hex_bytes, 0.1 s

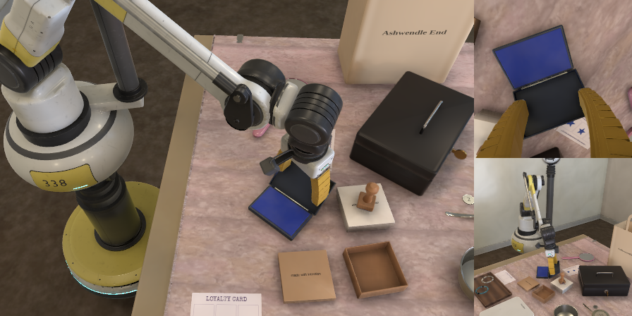R 120 701 471, 5 98 19, -65 -11 75, 83. Camera 739, -1 79 61, 100 2 0

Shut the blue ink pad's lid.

8158037DF7E27277E939F
